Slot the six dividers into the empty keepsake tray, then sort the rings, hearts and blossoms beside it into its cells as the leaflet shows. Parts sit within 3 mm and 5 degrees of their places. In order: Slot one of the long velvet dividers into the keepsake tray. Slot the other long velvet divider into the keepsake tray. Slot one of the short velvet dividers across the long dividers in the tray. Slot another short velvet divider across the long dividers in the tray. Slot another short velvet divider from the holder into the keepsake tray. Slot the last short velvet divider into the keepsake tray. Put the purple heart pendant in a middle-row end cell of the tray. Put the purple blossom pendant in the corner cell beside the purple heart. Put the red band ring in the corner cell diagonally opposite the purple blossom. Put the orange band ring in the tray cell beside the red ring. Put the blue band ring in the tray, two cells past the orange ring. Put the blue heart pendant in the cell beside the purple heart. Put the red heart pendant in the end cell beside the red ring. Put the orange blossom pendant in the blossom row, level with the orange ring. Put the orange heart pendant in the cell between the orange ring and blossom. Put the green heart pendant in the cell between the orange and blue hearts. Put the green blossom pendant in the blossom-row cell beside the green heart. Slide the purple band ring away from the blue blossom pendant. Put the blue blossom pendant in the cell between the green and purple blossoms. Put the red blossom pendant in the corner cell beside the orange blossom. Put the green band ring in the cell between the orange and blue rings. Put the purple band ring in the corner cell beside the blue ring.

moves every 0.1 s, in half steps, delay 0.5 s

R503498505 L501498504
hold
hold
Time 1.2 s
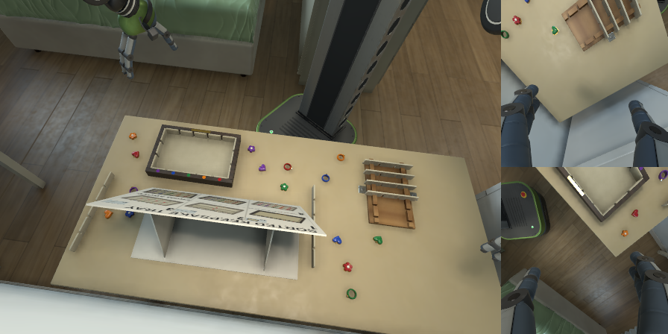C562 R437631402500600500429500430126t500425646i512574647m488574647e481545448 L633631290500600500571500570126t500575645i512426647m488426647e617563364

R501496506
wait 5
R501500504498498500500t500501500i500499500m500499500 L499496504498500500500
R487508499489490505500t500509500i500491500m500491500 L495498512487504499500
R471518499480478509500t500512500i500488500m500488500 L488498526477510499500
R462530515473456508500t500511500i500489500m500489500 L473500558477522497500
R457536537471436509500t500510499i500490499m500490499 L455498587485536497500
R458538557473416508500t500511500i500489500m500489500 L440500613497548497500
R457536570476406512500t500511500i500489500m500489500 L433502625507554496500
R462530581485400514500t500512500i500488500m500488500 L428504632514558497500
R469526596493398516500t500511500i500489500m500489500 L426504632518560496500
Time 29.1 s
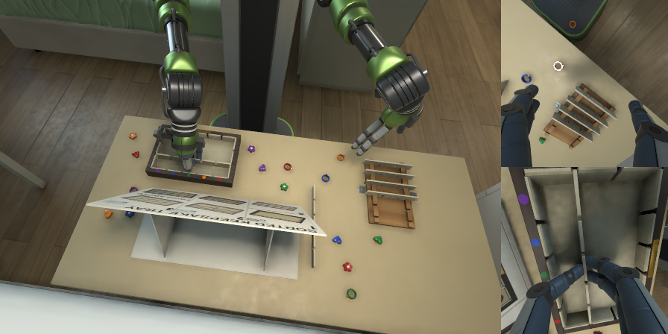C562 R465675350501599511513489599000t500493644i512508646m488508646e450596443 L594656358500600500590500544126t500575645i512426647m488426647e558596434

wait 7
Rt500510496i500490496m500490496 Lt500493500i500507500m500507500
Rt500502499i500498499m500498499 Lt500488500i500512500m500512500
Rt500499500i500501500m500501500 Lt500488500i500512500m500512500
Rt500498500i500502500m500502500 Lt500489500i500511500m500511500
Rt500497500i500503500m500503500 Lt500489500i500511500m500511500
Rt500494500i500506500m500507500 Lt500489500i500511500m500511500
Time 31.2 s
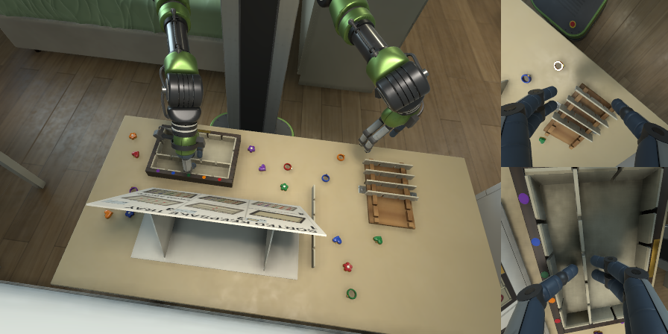C562 R465675350501599511513489599019t500481645i512518646m488518646e450596443 L594656358500600500590500544076t500547646i512454647m488454647e558596434

Lt500487500i500513500m500513500
Lt500496499i500502499m500502499
Lt500488496i500509497m500509497
Lt500498499i500502499m500502499
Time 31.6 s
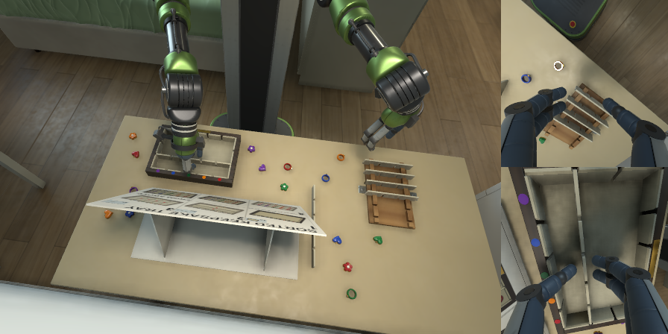C562 R465675350501599511513489599022t500480645i512519646m488519646e450596443 L594656358500600500590500544053t500536646i512466647m488466647e558596434

Lt500488497i500510498m500510498
Lt500482493i500515496m500515496
Lt500502501i500499501m500499501
Lt500507503i500496502m500496502
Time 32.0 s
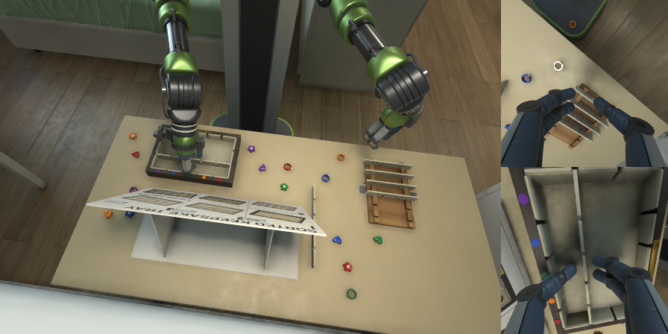C562 R465675350501599511513489599022t500480646i512519646m488519646e450596443 L594656358500600500590500544027t500522646i512478647m488478647e558596434

R500492502 L496500499500494500500
R499472502 L488500493498480500500
R487452507500512500500 L478502485493462504500
R465434518500534500500 L465504475481442507500
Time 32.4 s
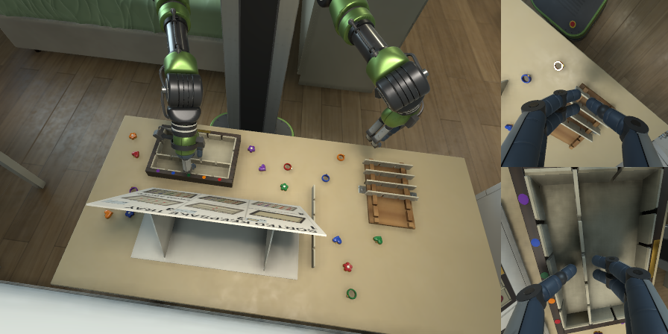C562 R465675350501599511513489599022t500480646i512519646m488519646e450596443 L594656358500600500590500544001t500507641i512490644m488490644e558596434

R441432530498558500500 L453504468469424509500
R419444542497580503500 L446504461461412507500
R406462547497592503500 L441504460459406510500
R401478550497600505500 L439506459462402515500
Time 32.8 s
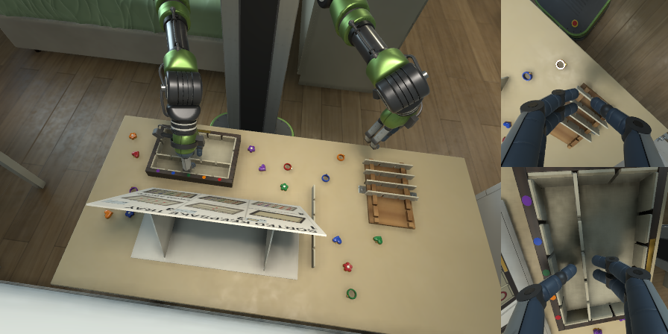C562 R465673350501599511513489599022t500480646i512519646m488519646e450596443 L593656357500600499586500550018t500518645i512483646m488483646e559596433

R400484548497602505500 L438506455468402522500
R401488550497602507500 L439508453478402528500
R400486548497600507500 L439506451487402532500
R401488550500600508500 L439506449500402533500
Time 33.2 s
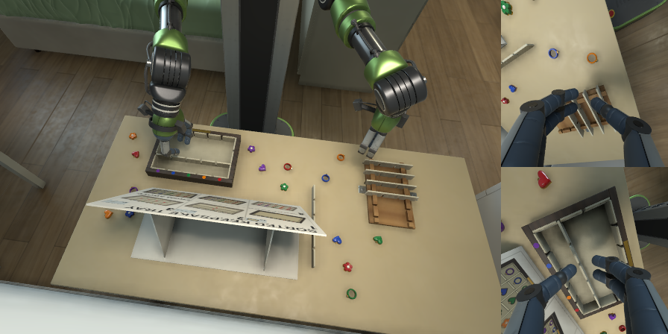C562 R454662355505600508548490587022t500480646i512519646m488519646e449596450 L585657350501598480554516582018t500518645i512483646m488483646e559596431

R401486550502600508500 L438506447510402533500
R401488550502602508500 L438506447522400526500
R404488547504598507500 L438508447529398520500
R414490543504590507500 L438512445533398517500
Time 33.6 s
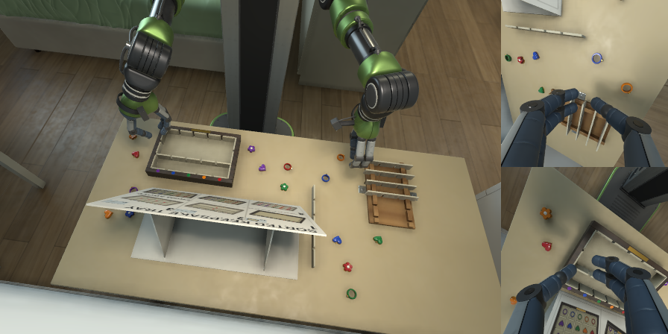C562 R436659364507600502590493543022t500480646i512519646m488519646e452595455 L574658342506593465496536593018t500518645i512483646m488483646e560596431

R426490536503576505500 L440522446526400514500
R443492530503558503500 L443542452515406511500
R462494521503538503500 L452556464505420505500
R480496513502520501500 L470560478500450502500
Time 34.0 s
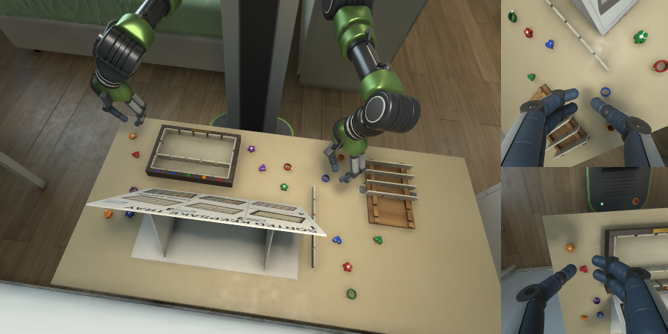C562 R419657372503600499598496483022t500480646i512519646m488519646e456595454 L563660333510597477437524574018t500518645i512483646m488483646e561597420

R493498506 L487550489496476501500
L499532496
hold
hold
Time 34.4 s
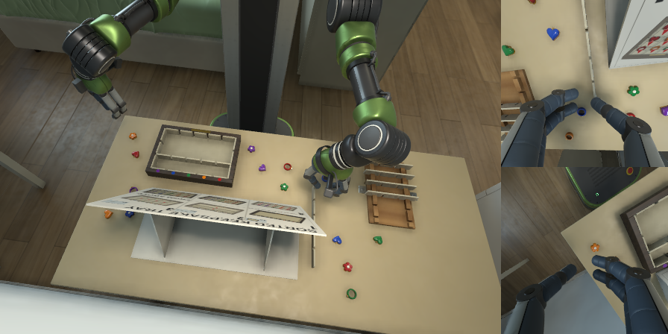C562 R406655378501600500581499442022t500480646i512519646m488519646e457596447 L552665324510599498404510528018t500518645i512483646m488483646e562595406

L500500502500500500500
hold
hold
hold
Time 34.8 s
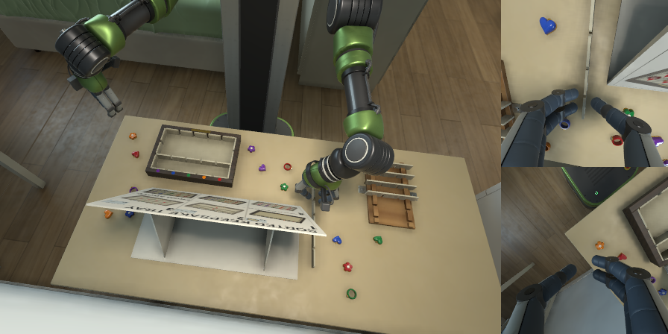C562 R405655379500600500578500437022t500480646i512519646m488519646e456596446 L549673322510599499401510512018t500518645i512483646m488483646e561595404

hold
hold
L500498502
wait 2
L500500490500498500500t500498500i500502500m500502500
L499504478t500496500i500504500m500504500
L500510473
L499516478t500496500i500504500m500504500
L499514488t500496500i500504500m500504500
L499510494t500496500i500504500m500504500
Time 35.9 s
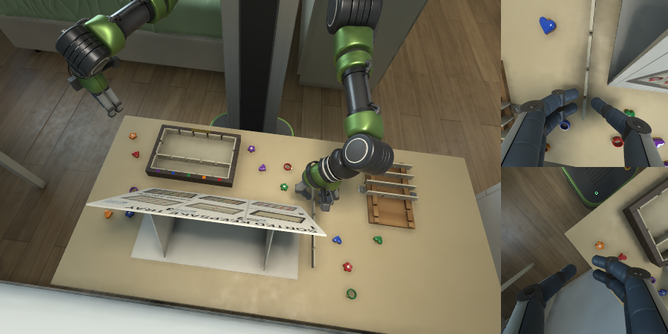C562 R405655379500600500578500438022t500480646i512519646m488519646e456596445 L550673322510599499401510512018t500518645i512483646m488483646e561595404

L500506500t500496500i500504500m500504500
Lt500496500i500504500m500504500
Lt500496500i500505500m500504500
Lt500500501i500501500m500501500
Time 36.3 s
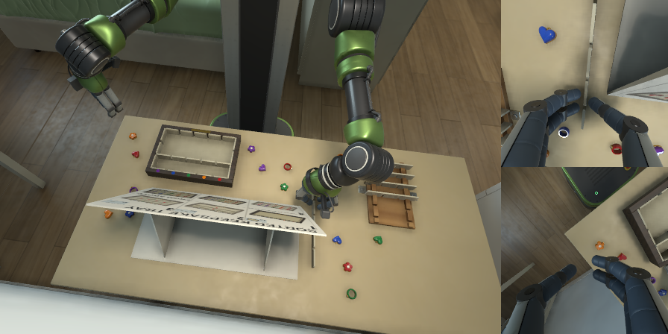C562 R405655379500600501578500438022t500480646i512519646m488519646e456596445 L549675318510599500401510511010t500514645i512487646m488487646e561594399

Lt500493496i500506497m500506497
Lt500485491i500511494m500511494
Lt500479488i500515492m500515492
Lt500481489
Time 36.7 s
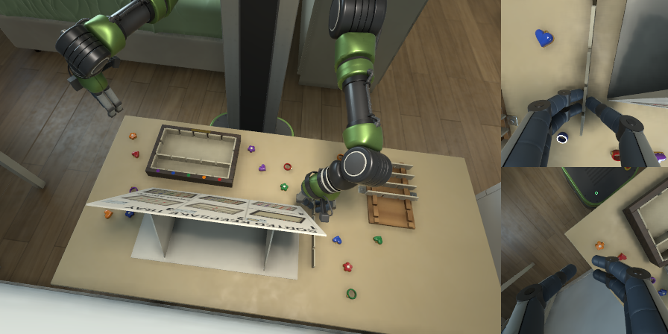C562 R405655379500600500578500438022t500480646i512519646m488519646e456596446 L549677317510599499401510511002t500510645i512491647m488491647e561593397

Lt500482490
hold
hold
L501492504
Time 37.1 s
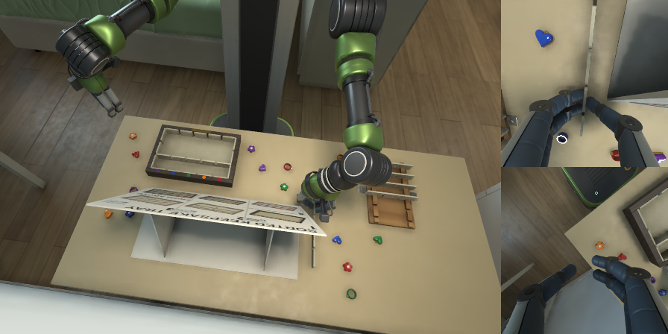C562 R405655379500600501578500438022t500480646i512519646m488519646e456596445 L549677317510599499401510511000t500509645i512492646m488492646e561593397

L504482507
L507466521
L510454541
L514448577
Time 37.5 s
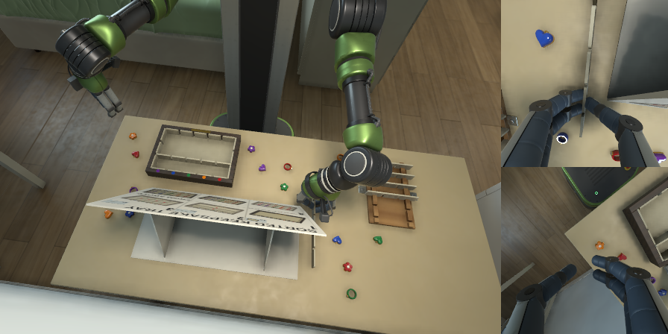C562 R405655379500600500578500438022t500480646i512519646m488519646e456596445 L549677317510599499401510511000t500508644i512492646m488492646e561593397

L518448609
L518454638500502500500
L511460650500510500500
L484466648500532500500
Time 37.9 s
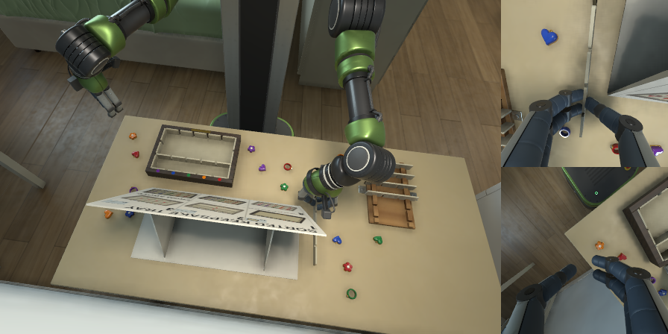C562 R405655379500600501578500438022t500480646i512519646m488519646e456596445 L550673319510599499401510511000t500508644i512492646m488492646e561594400

L449474633500556500500
L412482597502580500500
L387492560502596500500
L363498528502604500500
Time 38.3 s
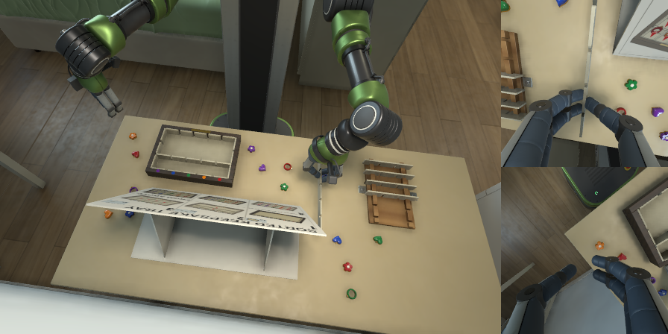C562 R405655379500600500578500438022t500480646i512519646m488519646e456596445 L553664338510600499401510512000t500508644i512492646m488492646e561597419

L349502515502604500500
L341502507501596498500
L336500504501588498500
L336500500498582499500
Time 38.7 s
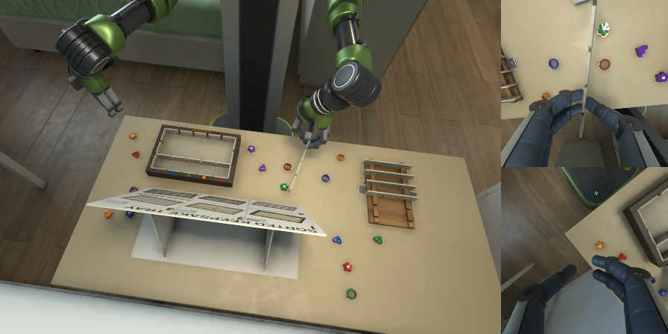C562 R405655379500600500578500438022t500480646i512519646m488519646e456596445 L543660359509599495411511545000t500508644i512492646m488492646e562595439

L337502499494576501500
L348506499494570501500
L366512499498560500500
L401518499503544497500
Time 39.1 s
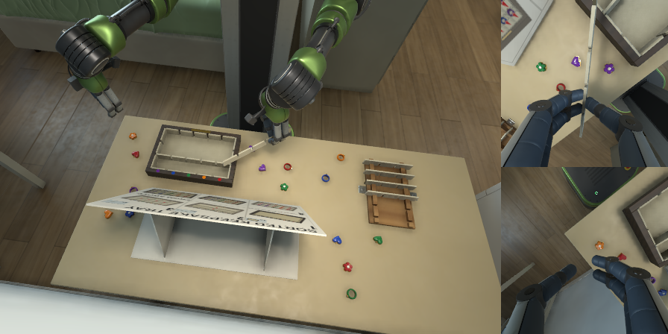C562 R405655379500600501578500438022t500480646i512519646m488519646e456596445 L517660361507599490454512588000t500508644i512492646m488492646e564597429

L438524500505526495500
L471518501505512495500t500483491i500515492
L490510502
hold
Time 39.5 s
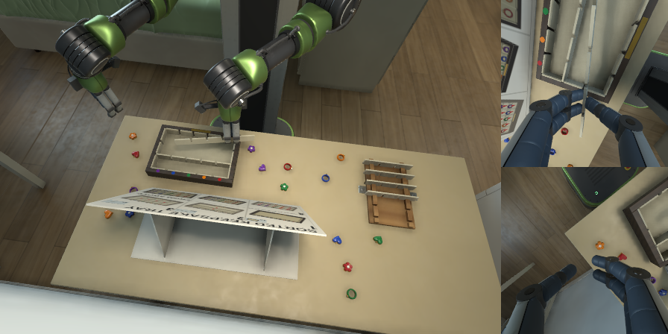C562 R405655379500600501578500438022t500480646i512519646m488519646e456596445 L489661361502599485498515599000t500508644i512492646m488492646e552596413

hold
hold
hold
hold
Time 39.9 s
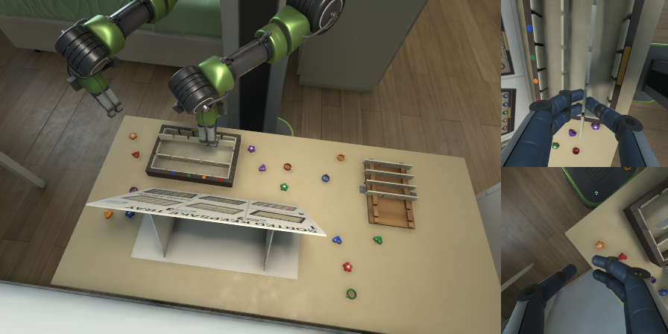C562 R405655379500600501578500438022t500480646i512519646m488519646e456596445 L478665361504599487514512598000t500508644i512492646m488492646e540592405

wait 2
L502500500
L500502498500498500500
L499504496
L500506498500498500500
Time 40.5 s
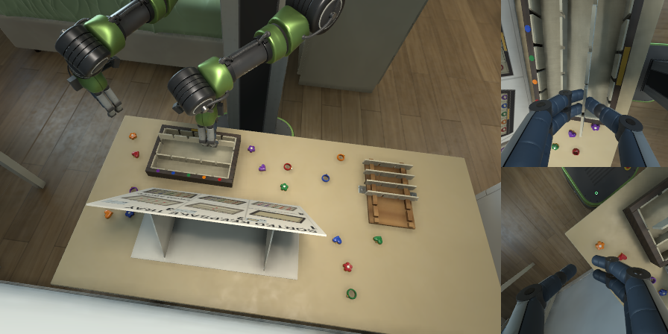C562 R405655379500600500578500438022t500480646i512519646m488519646e456596445 L478665361503599488514512598000t500508644i512492645m488492646e539592405

L502508501
L502510501
L502510501
L502510501
L500508502
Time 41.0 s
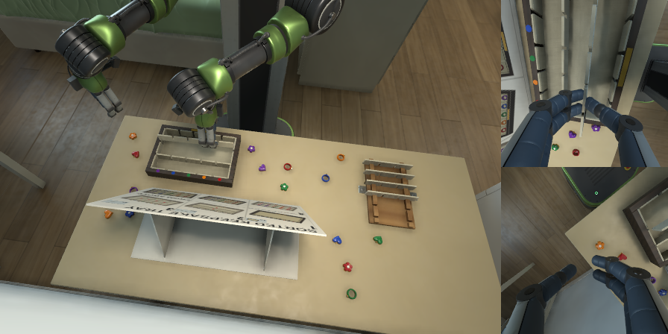C562 R405655379500600500578500438022t500480646i512519646m488519646e456596445 L478665360504599488513512598000t500508644i512492645m488492646e538592404

L499506502
L499504502
L500504502501500504500
L502506501501500506500
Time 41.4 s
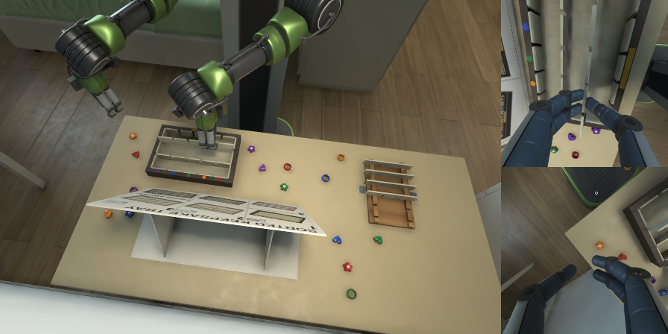C562 R405655379500600500578500438022t500480646i512519646m488519646e456596445 L478667360504599488513512598000t500508644i512492645m488492646e538592404

L504508501501500506500
L504510501499500506500
L504512501
L505516503
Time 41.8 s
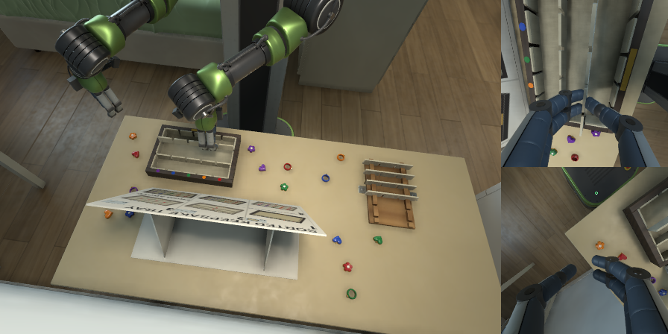C562 R405655379500600500578500438022t500480646i512519646m488519646e456596445 L477669360504599488513512598000t500508644i512492645m488492646e538592403

L502498501
hold
hold
hold
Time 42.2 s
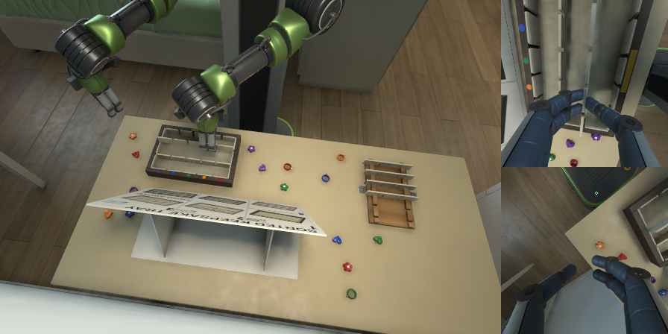C562 R405655379500600500578500438022t500480646i512519646m488519646e456596445 L477670360500599488512512599000t500507644i512492645m488492646e539592404

L502498501500500500500
L502498501
L502492501t500484492m500516492
L502478501500500502500
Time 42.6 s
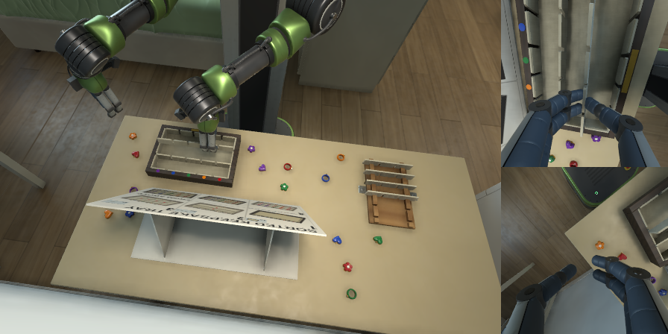C562 R405655379500600501578500438022t500480646i512519646m488519646e456596445 L477670360499599488512512599000t500507644i512492645m488492646e539592404

L500466502
L502462501
L502468501
L503480503
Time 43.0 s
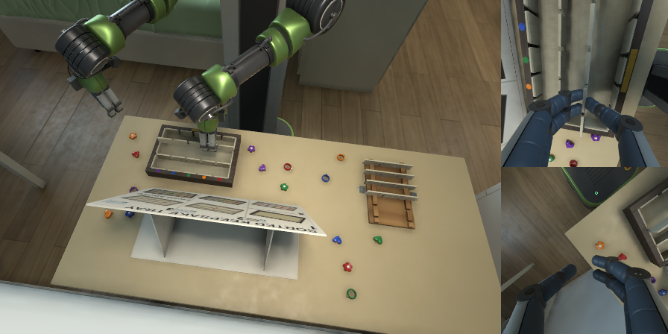C562 R405655379500600500578500438022t500480646i512519646m488519646e456596445 L477670360499599488512512599000t500507644i512492645m488492646e539592404

hold
hold
hold
L502504501
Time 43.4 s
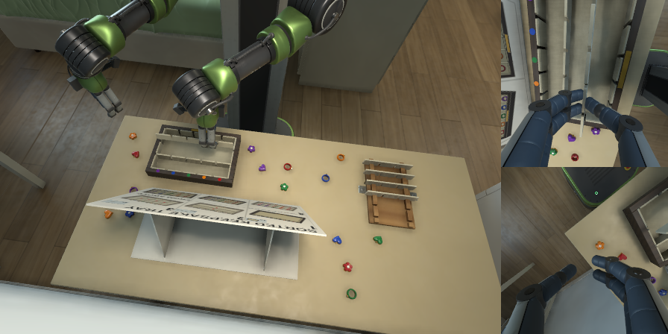C562 R405655379500600500578500438022t500480646i512519646m488519646e456596445 L477664360499599488512512599000t500507644i512492645m488492646e540593405

L504510501500502498500
L504518501
L502524501
L502518501
hold
